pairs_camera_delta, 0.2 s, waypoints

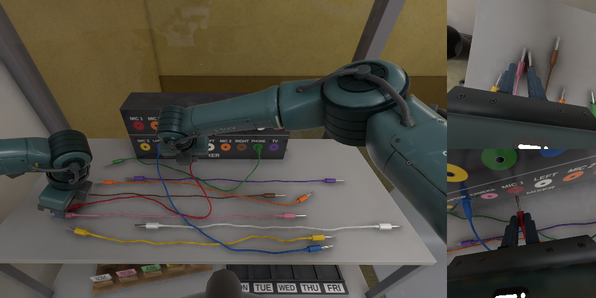R -91 24 609, 1 33 94, 100 -1 -1, 13. L -382 141 517, -48 66 58, 0 -66 76, 23. Base. Head 0 41. Camera 1284, 0 -75 -66

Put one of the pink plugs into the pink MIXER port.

R: position x=-1 y=-1 z=+2 grip=-13 | L: position x=-1 y=+5 z=+2 | base forward=+0 left=+0 turn_left=+0.0
